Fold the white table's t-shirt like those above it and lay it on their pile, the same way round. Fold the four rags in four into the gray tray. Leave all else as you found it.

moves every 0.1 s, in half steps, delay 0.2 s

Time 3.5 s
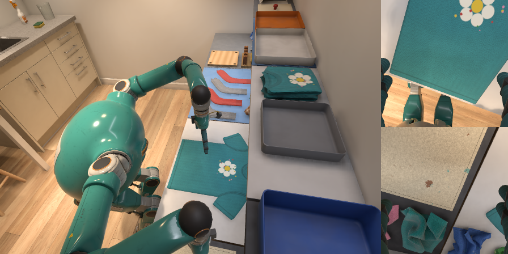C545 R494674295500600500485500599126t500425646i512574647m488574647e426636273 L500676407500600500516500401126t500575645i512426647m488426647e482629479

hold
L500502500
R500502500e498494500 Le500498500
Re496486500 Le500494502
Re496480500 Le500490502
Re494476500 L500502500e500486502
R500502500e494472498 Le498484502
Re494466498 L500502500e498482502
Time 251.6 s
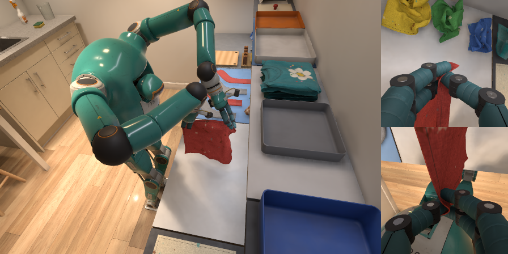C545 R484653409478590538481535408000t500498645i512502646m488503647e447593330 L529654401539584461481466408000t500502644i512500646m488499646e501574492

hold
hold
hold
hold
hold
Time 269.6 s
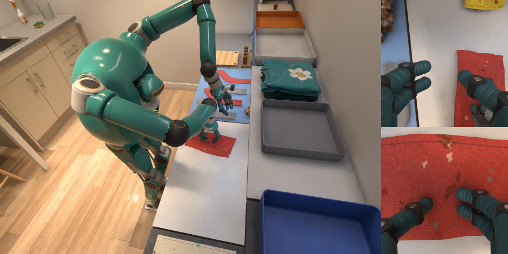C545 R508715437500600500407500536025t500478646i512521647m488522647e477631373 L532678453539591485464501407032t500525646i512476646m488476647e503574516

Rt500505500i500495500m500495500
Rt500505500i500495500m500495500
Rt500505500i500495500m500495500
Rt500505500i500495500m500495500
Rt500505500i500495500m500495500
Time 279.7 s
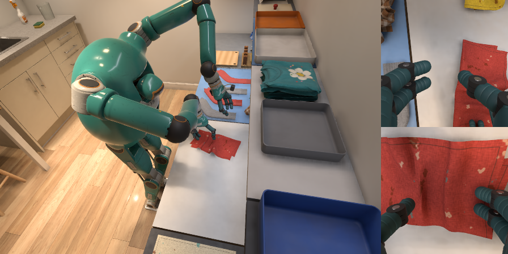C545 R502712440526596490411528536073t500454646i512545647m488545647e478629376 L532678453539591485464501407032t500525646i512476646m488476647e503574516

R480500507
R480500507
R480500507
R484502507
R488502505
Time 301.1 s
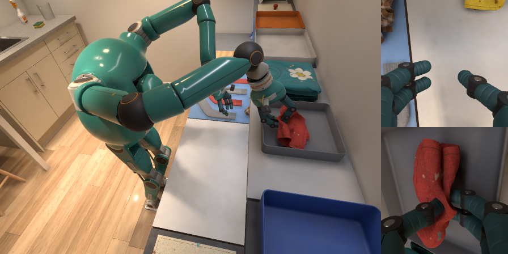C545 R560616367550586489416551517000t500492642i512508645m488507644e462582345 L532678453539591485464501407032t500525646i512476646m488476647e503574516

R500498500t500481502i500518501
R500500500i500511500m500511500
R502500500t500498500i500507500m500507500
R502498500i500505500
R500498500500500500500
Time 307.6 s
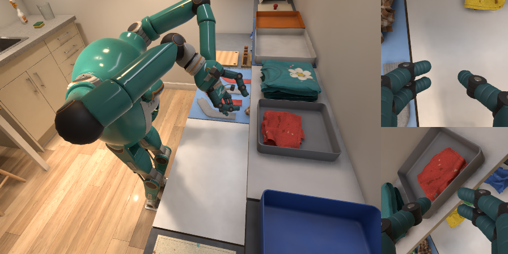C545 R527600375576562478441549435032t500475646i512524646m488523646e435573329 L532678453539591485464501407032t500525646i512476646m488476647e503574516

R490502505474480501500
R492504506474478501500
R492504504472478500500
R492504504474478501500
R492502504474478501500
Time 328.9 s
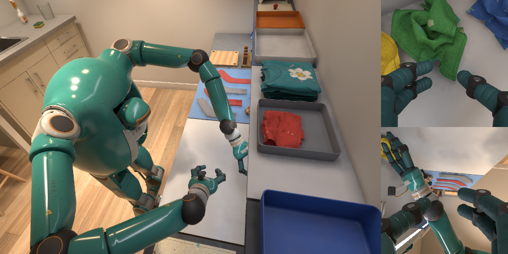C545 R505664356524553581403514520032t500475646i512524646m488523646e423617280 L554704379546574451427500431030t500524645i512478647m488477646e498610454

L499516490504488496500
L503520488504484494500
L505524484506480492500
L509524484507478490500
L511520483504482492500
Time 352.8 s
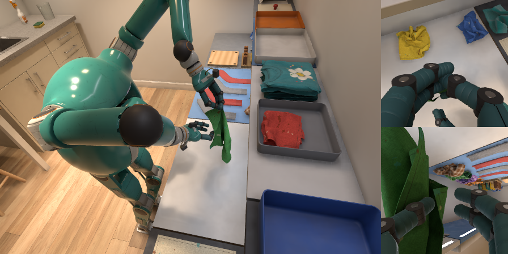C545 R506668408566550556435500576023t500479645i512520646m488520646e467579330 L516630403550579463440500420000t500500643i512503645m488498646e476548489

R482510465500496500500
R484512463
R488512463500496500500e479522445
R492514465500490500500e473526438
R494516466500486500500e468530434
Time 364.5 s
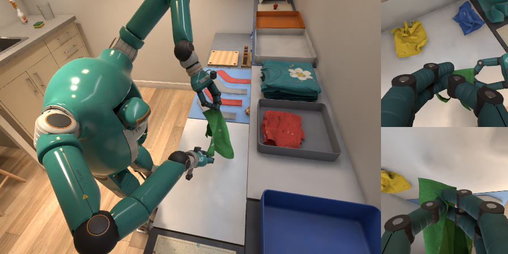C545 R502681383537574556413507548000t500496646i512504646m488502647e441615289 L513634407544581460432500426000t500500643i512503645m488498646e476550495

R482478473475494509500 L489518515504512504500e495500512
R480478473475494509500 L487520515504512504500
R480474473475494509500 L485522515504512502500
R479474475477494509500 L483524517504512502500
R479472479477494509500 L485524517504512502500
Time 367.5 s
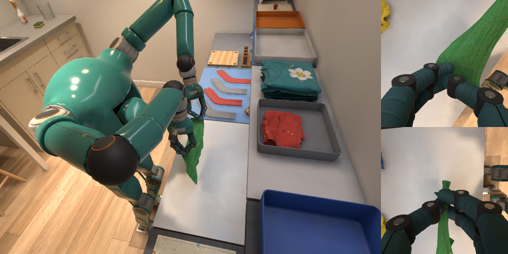C545 R483651369505598482402509520000t500497645i512500644m488503647e457580310 L497659421519588457408500461000t500500643i512503645m488498646e479562506

hold
hold
hold
hold
hold
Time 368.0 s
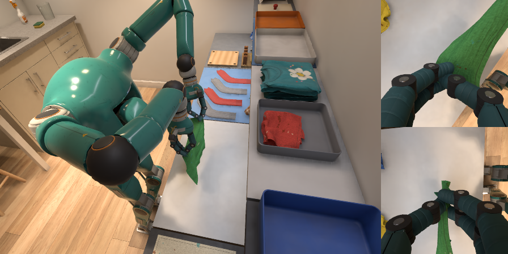C545 R483651369505598482402509520000t500497645i512500644m488503647e457580309 L497659421519588457408500461000t500500643i512503645m488498646e479562506

hold
hold
hold
hold
hold
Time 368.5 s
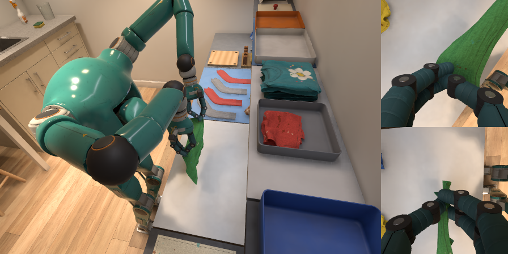C545 R483651369505598482402509520000t500497645i512500644m488503647e457580309 L497659421519588457408500461000t500500643i512503645m488498646e479562506

hold
hold
hold
hold
hold
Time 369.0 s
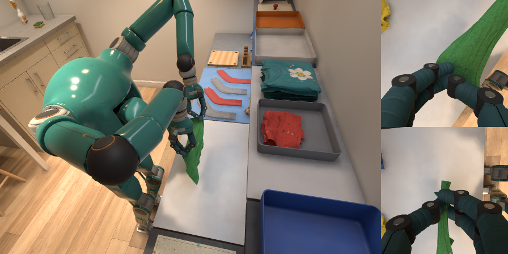C545 R483651369505598482402509520000t500497645i512500644m488503647e457580309 L497659421519588457408500461000t500500643i512503645m488498646e479562506

hold
hold
hold
R502506498 L500510500
R502512498 L500518500
R506522498 L502530498
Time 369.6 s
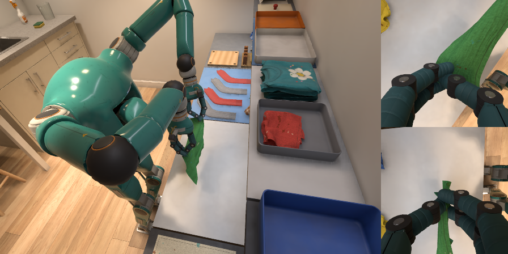C545 R483651369505598482402509520000t500497645i512500644m488503647e457580309 L497659421519588457408500461000t500500643i512503645m488498646e479562506

R508528498 L506538498
R514530497 L510544497
R518530497 L514542497
R522528495e508510506 L518534497
R524526493498500498500 L520530495e515518487
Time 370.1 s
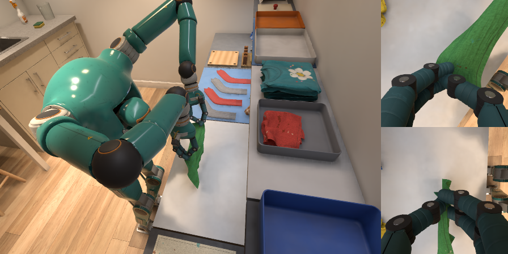C545 R485657369505598482402508520000t500497645i512500644m488503647e458584310 L498667420518588457408500461000t500500643i512503645m488498646e484569504

R531520492 L526522494e513512487
R537516492498500496500 L532518494498500498500e511510489
R543518490 L538516494496500498500e509508486
R547514491500500496500 L543512492
R547514489500500494500 L545514493
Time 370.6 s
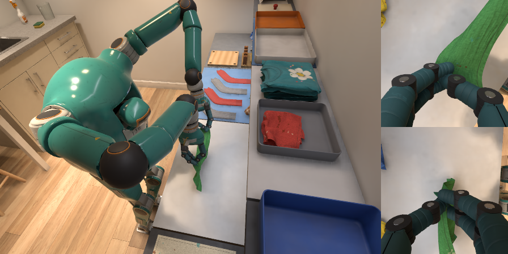C545 R493664367506598481403510520000t500497645i512500644m488503647e461588312 L505676419519588456408500461000t500500643i512503645m488498646e489575500

R547516489498500494500 L541518492498500500500
R545518491498500494500 L536516494496500498500
R541520492498500492500 L534518494496500498500
R539522492499500490500 L532518494
R539522490499500490500 L532520494496500498500
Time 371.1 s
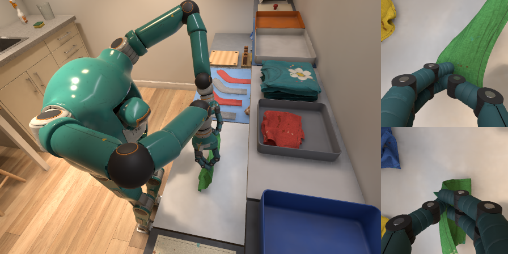C545 R505668365510597480403514520000t500497645i512500644m488503647e463591314 L515679417520587454408500461000t500500643i512503645m488498646e491576496

R539526490498500492500 L530520496
R539526492498500492500 L530522496498498498500
R539526492497500490500 L530520496496500498500
R537526492497500490500 L528522496e511524491
R535528492499500490500 L530522496498500498500e510528495
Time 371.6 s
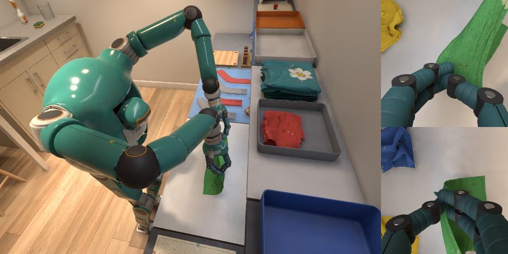C545 R517675362518596478405523520000t500497645i512500644m488503647e465596316 L525685415521585451408500460000t500500643i512503645m488498646e494581491

R535528492499500490500 L530522494496498498500e508532496
R537526492499500488500 L530520494e506530496
R537526492499500488500 L528522496498500498500e506534498
R533532492497500490500 L526526496498500500500e508542506
R535530492497500490500 L528524496496500500500e505548512
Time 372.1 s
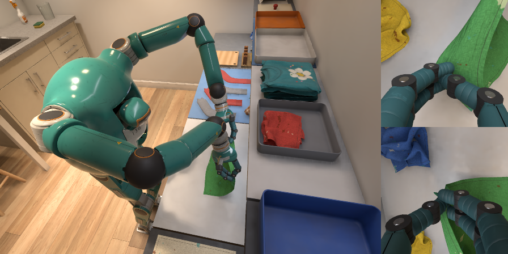C545 R526682360527594477407531519000t500497645i512500644m488503647e466601318 L532690413522583449408500460000t500500643i512503645m488498646e496587489

R532530494499500490500 L530524498e503548512
R532528494499500488500 L530520496498500498500e502544508
R531530492499500490500 L524522495498500498500e502542504
R526526494498500492500 L520520495498500498500e500536502
R520518495498500492500 L516514497498500498500e500526500
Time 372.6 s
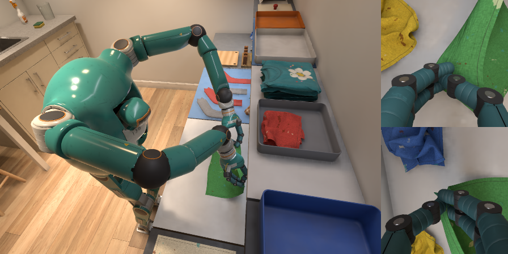C545 R535690358535590475410540519000t500497645i512500644m488503647e468607322 L539697412523582447408500460000t500500643i512503645m488498646e497600491

R512512497498500494500 L512510499e500518500
R506508498 Le500510500
hold
hold
hold
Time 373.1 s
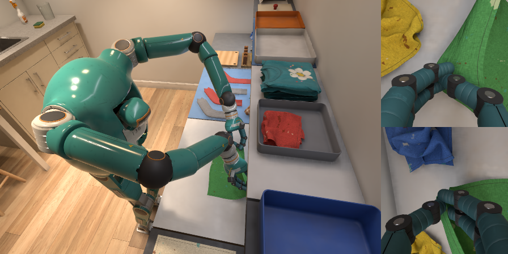C545 R540695357540588474413545518000t500497645i512500644m488503647e469611324 L543701411523581447408500460000t500499643i512503645m488498646e497606492

hold
hold
R494498500 L498500502498502500500
R488498501500500498500 L496500502
R482496505 L492502504498504498500
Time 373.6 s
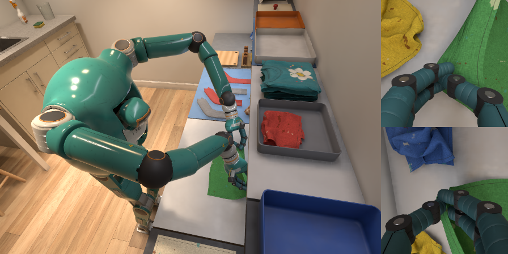C545 R540695357540588474413545518000t500497645i512500644m488503647e469611324 L543701411523581446408500460000t500499643i512503645m488498646e497606492

R476496505500500498500 L490500503498504498500
R470498506498500496500 L488500505496504500500
R465498508498500496500 L486500505496506500500
R465500508498500496500 L486502505496506498500
R465502508500500496500e496492492 L484502505496506498500
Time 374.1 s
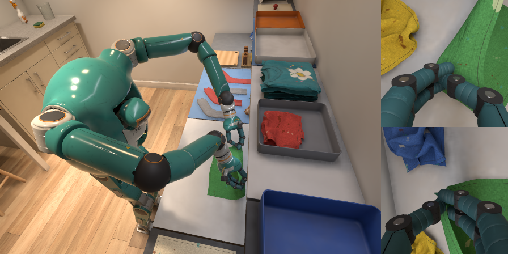C545 R534694359542587473414548517000t500497645i512500644m488503647e468610321 L541701412522579443407500463000t500499643i512503645m488498646e497608495

R466508506500500496500 L482504503496506498500
R466508506498500494500 L484506503496506498500
R465512508498500494500 L482508505496506500500
R467514508498502494500 L482510505496506500500
R467518508498502494500 L482510503496506500500
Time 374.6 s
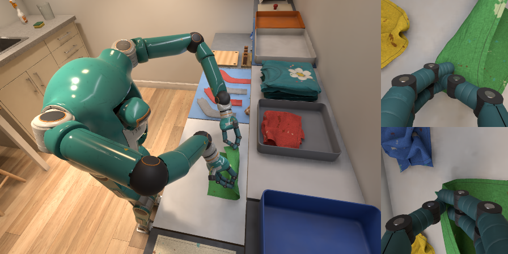C545 R524695361547584473416552517000t500497645i512500644m488503647e467609318 L536702413520577439405500469000t500499643i512503645m488498646e495610499

R470518506498500494500 L484510503496506498500
R472518506 L484512505496506498500
R472522506498500494500 L484512505496506500500
R472526506498500494500 L482516507496504500500
R474526504498500494500 L484516507496504498500
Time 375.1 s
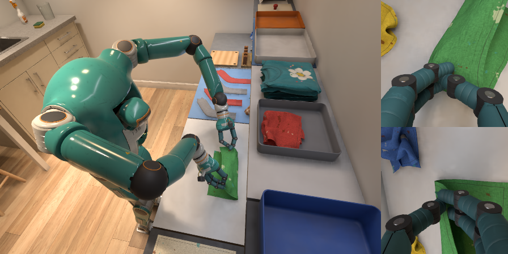C545 R516700362551581472419556517000t500497645i512500644m488503647e466612318 L531705414517575436403500474000t500499643i512503645m488498646e493615503

R476526505498500494500 L486516505498504498500
R478528505498500494500 L488518503498504500500
R482528505498500494500 L490518501
R486526501498500494500 L492516504498502500500
R490520501498500494500 L494512502
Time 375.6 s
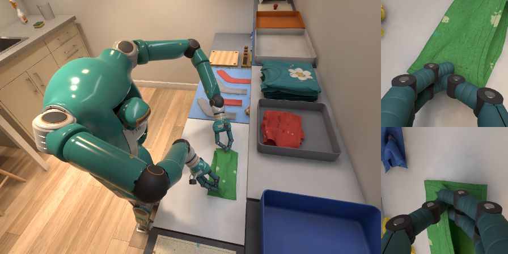C545 R509708364556577471423562516000t500497645i512500644m488503647e465621319 L527710416515573433403500478000t500499643i512503644m488498646e490622507

R492514502 L496510502498502500500
R498506500
hold
R500500500
hold
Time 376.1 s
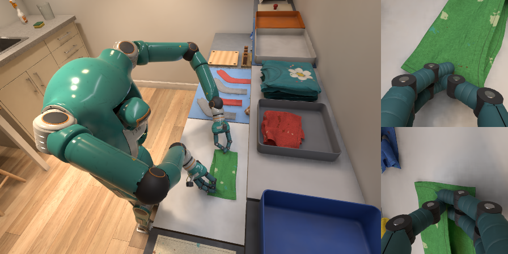C545 R508711364558576470425564515000t500497645i512500644m488503647e465624320 L526712416515572432402500479000t500499643i512503644m488498646e488625508

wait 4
Rt500526483i500485492m500478487 Lt500480486i500516490m500519488
Rt500510492i500499498m500493494 Lt500496495i500501497m500505495
Rt500488499i500516502m500512499 Lt500516502i500482502m500487500
R500498500t500482500i500518502m500520499 Lt500521503i500475502m500480501
Rt500476502i500524504m500522501 Lt500528505m500477502
Rt500484501i500517502m500514500
Rt500494500i500508500m500505500 Lt500507501m500494500
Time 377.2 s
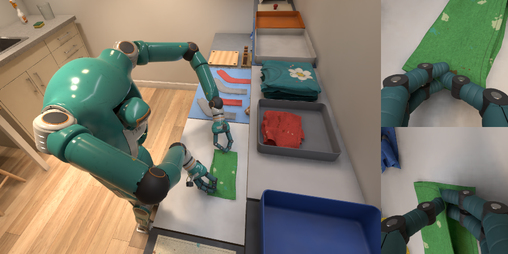C545 R508711364558576470425564515004t500489644i512510645m488511646e465624320 L526712416515572432402500479001t500509643i512492645m488489646e488625508

Ri500502500 Li500497500m500499500
Ri500499500 Lt500498500m500501500
hold
R500498500 L500498500m500501500
hold
hold
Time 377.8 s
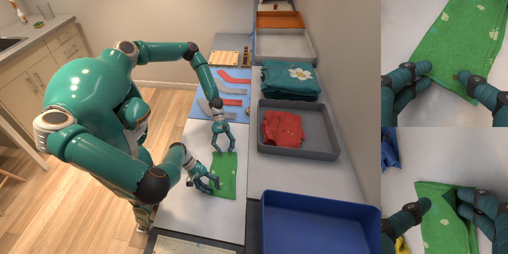C545 R508710364558576470425564515031t500475645i512524646m488524646e465624320 L526712416515572432402500479031t500525646i512477646m488476647e488625508

R500498500
hold
L500498500
hold
hold
hold
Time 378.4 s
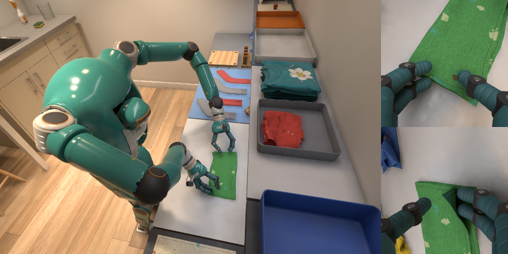C545 R508710364558576470425564515031t500475645i512523646m488524646e465623320 L526711416515572432402500479031t500525646i512477646m488477647e488625508

hold
R494500502 L500500506
R488500503 L499500512
R480500505 L497500520
R474500504 L497498526
R470500506 L496498532
R470498506 L496498536
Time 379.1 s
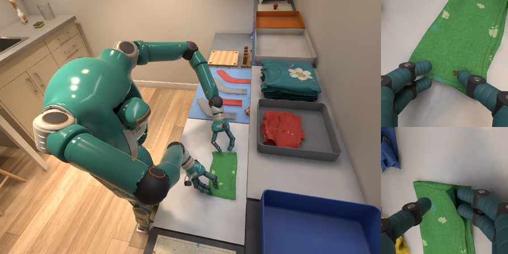C545 R505710365558576470425564515031t500475645i512523646m488524646e465624320 L526711418515572432402500479031t500525646i512477646m488477647e487625511

R474494506502500502500 L496494534500496500500
R478488507502500504500 L494490532502492500500
R482482507500500506500 L494484528502492500500e499460512
R486480507500500506500 L497482524502494500500
R492482506502500504500 L497486518502494500500
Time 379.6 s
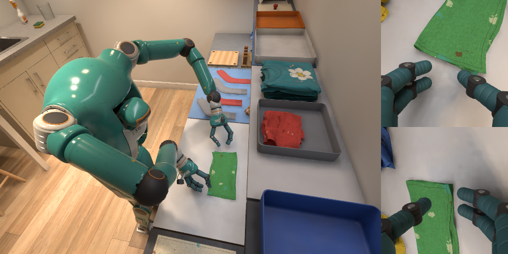C545 R497708367557577471424563516031t500475645i512523646m488524646e465624319 L525709428517572433403500475031t500525646i512477646m488477647e483620518

R496488504 L495492512
R498492502500500502500
hold
L500500500500500502500
hold
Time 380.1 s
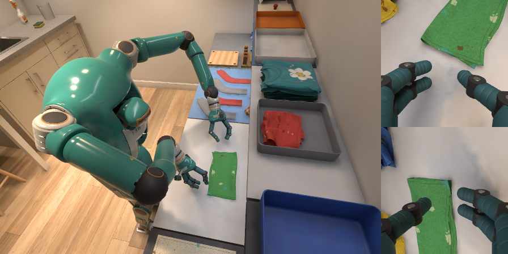C545 R495704368555579471422560516031t500475645i512523646m488524646e465621319 L524706432519573435404501472031t500525646i512477646m488477647e483615519

hold
R502498502504504500500t500495500i500505500m500505500
R504494502506506500500t500487500i500514500m500513500
R506492504510510503500t500482500i500518500m500518500
R508488506514514505500
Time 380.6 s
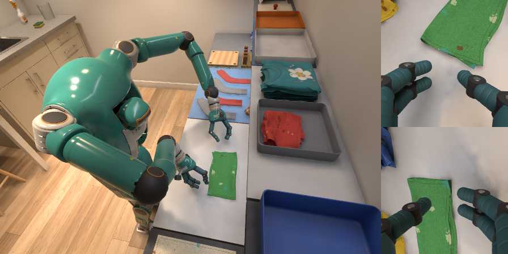C545 R495704368554579471422560517033t500474645i512524646m488525646e465621319 L524706432519573435404500472031t500525646i512477646m488477647e483616519

R510486507518516505500m500508500
R512484509520518505500
R512486509520518505500
R512486509520518505500
R512488509520518505500
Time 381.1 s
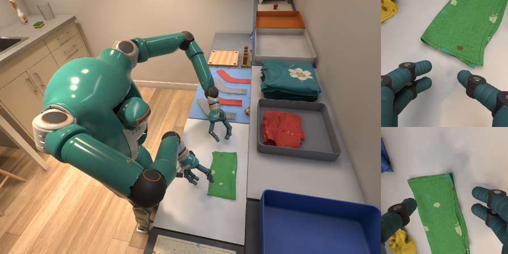C545 R497701370547585476423553535067t500457645i512541647m488542646e463620316 L524706432519573435404500472031t500525646i512477646m488477647e483616519

R514488509520518505500
R514490509520518507500
R512492509520518507500
R514494509520518505500
R514496509520518505500
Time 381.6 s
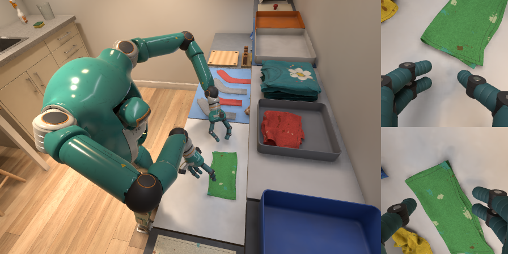C545 R501698372539591484428541557068t500456645i512542646m488542646e462619313 L524706432519573435404500472031t500525646i512477646m488477647e483616519

R514498509518520505500
R513500511514522507500
R515500513510524507500
R517498513508524508500
R517500511508524508500
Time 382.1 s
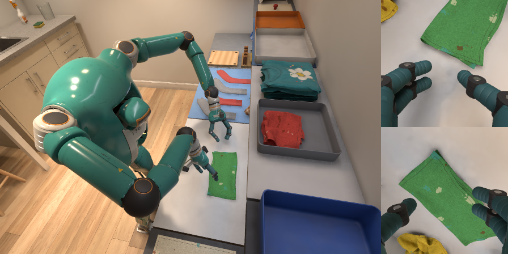C545 R504697375532595493439526575068t500456645i512542646m488542646e461621311 L524706432519573435404500472031t500525646i512477646m488477647e483616519

R517500511510524507500
R517502511510526507500
R517502513508526508500e513502521
R517502513508524508500
R519502513508524508500
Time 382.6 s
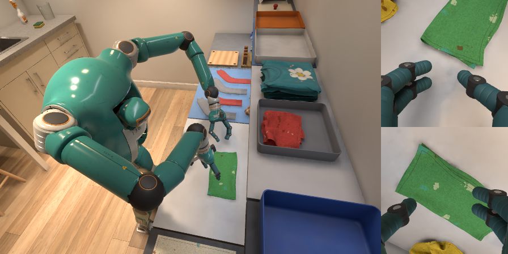C545 R508697378523597494457516589068t500456645i512542646m488542646e463623316 L524706432519573435404500472031t500525646i512477646m488477647e483616519

R519502511508526508500
R519502513508524508500
R519504511510524507500
R519504511510526507500
R520506509508526508500
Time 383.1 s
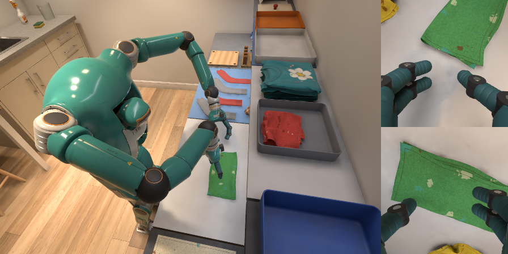C545 R513698382514599496478507597068t500456645i512542646m488542646e466625322 L524706432519573435404500472031t500525646i512477646m488477647e483616519

R517506511508524508500
R518510509508524506500
R518518509506524508500
R518530507504520508500
R514538507502518506500
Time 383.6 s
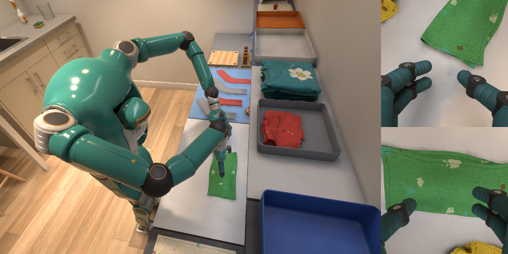C545 R519700385506600502504498600068t500456645i512542646m488542646e467629329 L524706432519573435404500472031t500525646i512477646m488477647e483616519

R510534505502514504500
R508524502502508502500
R504512500
R502504498500502500500
hold
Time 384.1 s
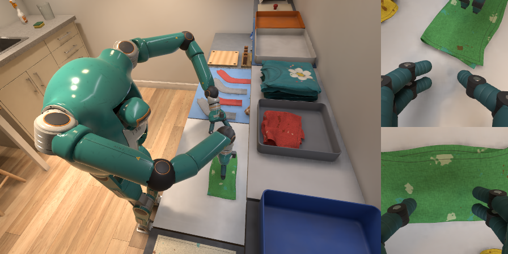C545 R521708387501600504516496599068t500456645i512542646m488542646e468633334 L524706432519573435404500472031t500525646i512477646m488477647e483616519

hold
R500504502
R500508504
R498512504
R498514504
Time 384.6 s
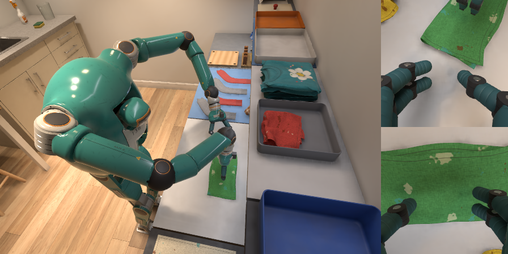C545 R522708387501600504517496598068t500456645i512542646m488542646e468633334 L524706432519573435404500472031t500525646i512477646m488477647e483616519

R498518504
R500520502
R500520502
R500518500
R500514500
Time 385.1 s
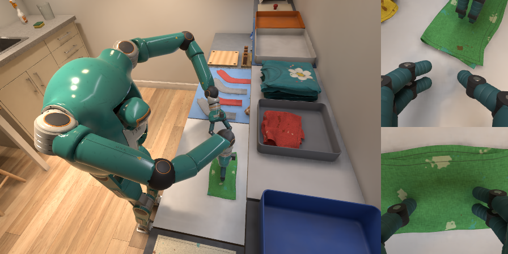C545 R521713388501600504517496598068t500456645i512542646m488542646e467635336 L524706432519573435404500472031t500525646i512477646m488477647e483616519

R500508500
R500508500
hold
Rt500501501
hold
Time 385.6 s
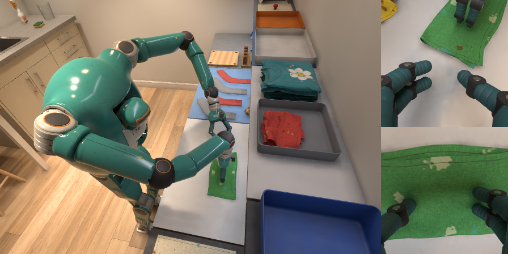C545 R521715388501600503517497598068t500456645i512542646m488542646e467637338 L524706432519573435404500472031t500525646i512477646m488477647e483616519

Rt500505501i500496500m500496500
Rt500512500i500488500m500488500
Rt500512500i500488500m500488500
Rt500512500i500488500m500488500
Rt500512500i500488500m500488500
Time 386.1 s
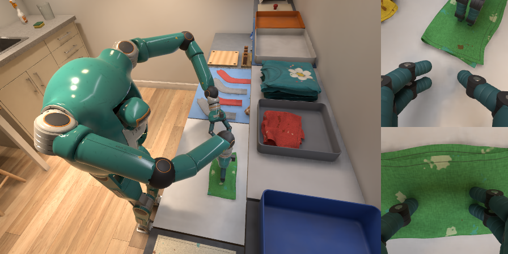C545 R521715388501600502517497599057t500461645i512536647m488536647e467636338 L524706432519573435404500472031t500525646i512477646m488477647e483616519

Rt500512500i500495500m500495500
Rt500507500i500495500m500495500
Rt500504500i500496500m500497500
Rt500504499i500496499m500496499
Rt500516495i500487496m500488496
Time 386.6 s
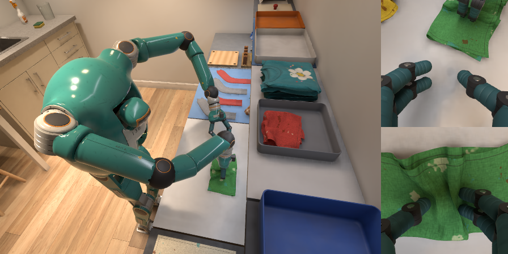C545 R521715388501600503517497599031t500475645i512524647m488523647e467636337 L524706432519573435404500472031t500525646i512477646m488477647e483616519

Rt500526489i500480492m500480492
Rt500523490i500481493m500481493
Rt500511496i500490497m500490497
Rt500502501i500497501m500496501
Rt500499502i500499501m500499501
